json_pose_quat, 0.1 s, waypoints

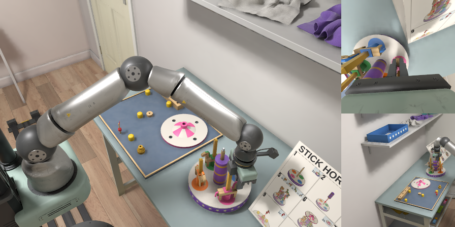R 538 -388 880, -1 0 -100, -40 -92 0, 7. Camera 55 -749 1708, 40 63 -67, 83 -56 -3
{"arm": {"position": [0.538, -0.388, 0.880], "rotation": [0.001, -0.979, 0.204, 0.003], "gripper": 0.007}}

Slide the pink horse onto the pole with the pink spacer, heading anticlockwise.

{"arm": {"position": [0.538, -0.388, 0.879], "rotation": [0.001, -0.979, 0.205, 0.006], "gripper": 0.021}}
